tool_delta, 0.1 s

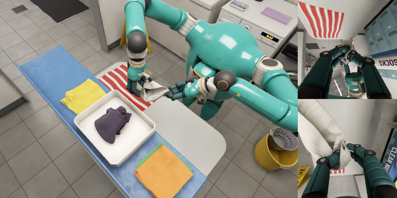R -33 654 473, -1 99 -14, -62 -12 -78, 0, tips 0 -9 146, 12 6 148, -12 7 147. L 98 642 449, -73 65 20, -43 -21 -88, 0, tips 0 1 145, 12 -1 145, -12 -6 148. Base. Camera 1809, 2 83 55, 100 -2 0

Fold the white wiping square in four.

R497496506499504489500t500518491i500484493m500488494 L492509492507514504500t500470478i500521487m500529482 B500500500
